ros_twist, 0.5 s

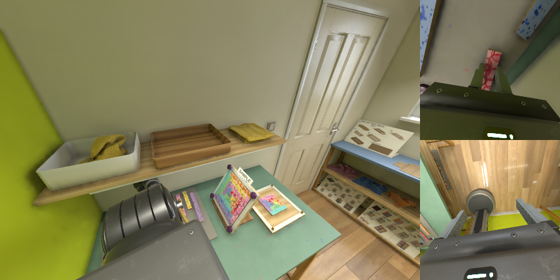R 458 -279 454, 0 0 -100, 0 -100 0, 110. L 42 819 29, -1 4 -100, -18 98 4, 25. Base. Head 61 28. Camera 95 80 850, 43 77 -47, 87 -49 0

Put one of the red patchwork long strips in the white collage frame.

right_twist: {linear: {x: 0.000, y: 0.000, z: 0.000}, angular: {x: 0.00, y: 0.00, z: 0.00}}
right_gripper: {position: 0.110}
left_twist: {linear: {x: 0.002, y: -0.004, z: 0.024}, angular: {x: 0.00, y: 0.00, z: 0.00}}
left_gripper: {position: 0.019}
cmd_vel: {linear: {x: 0.000, y: 0.000}, angular: {z: 0.000}}
head: {pan: 0.00, tilt: 0.00}
